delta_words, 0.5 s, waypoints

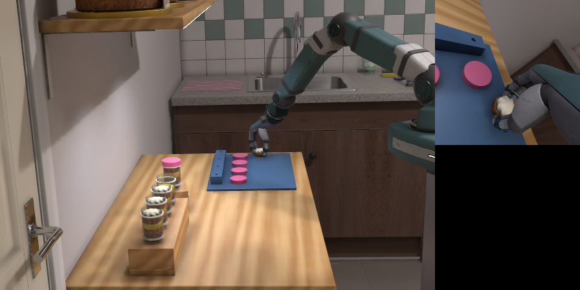R 128 619 2173, 0 100 0, -59 0 81, 33, tips 15 22 124, 21 70 125, 4 70 125. Base. Camera 643, -1 26 96, 100 3 0

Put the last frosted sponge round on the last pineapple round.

R left 7 up 29 near 21 close 14t500504499i500498500m499499500 B500500500
